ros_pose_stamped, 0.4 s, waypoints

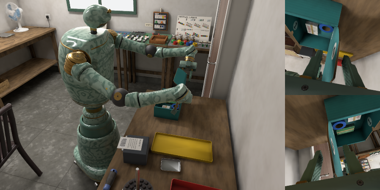R 639 -150 160, 0 74 -67, -100 3 3, 42. L 647 112 161, -5 -75 -66, 100 -4 -3, 40. Base. Camera 663 -1121 794, -21 82 -53, 97 24 0
right_pose: {position: {x: 0.6386, y: -0.1501, z: 0.1602}, orientation: {x: -0.631, y: 0.662, z: 0.291, w: 0.281}}
right_gripper: {position: 0.0418}
left_pose: {position: {x: 0.6469, y: 0.1121, z: 0.1613}, orientation: {x: 0.652, y: 0.638, z: -0.304, w: 0.275}}
left_gripper: {position: 0.0403}
base: {forward: 0.0000, left: 0.0000, turn_left: 0.000}

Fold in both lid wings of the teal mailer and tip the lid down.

right_pose: {position: {x: 0.6347, y: -0.1462, z: 0.1576}, orientation: {x: -0.603, y: 0.689, z: 0.276, w: 0.291}}
right_gripper: {position: 0.0005}
left_pose: {position: {x: 0.6458, y: 0.1129, z: 0.1593}, orientation: {x: 0.629, y: 0.661, z: -0.291, w: 0.288}}
left_gripper: {position: 0.0003}
base: {forward: -0.0001, left: 0.0000, turn_left: 0.000}
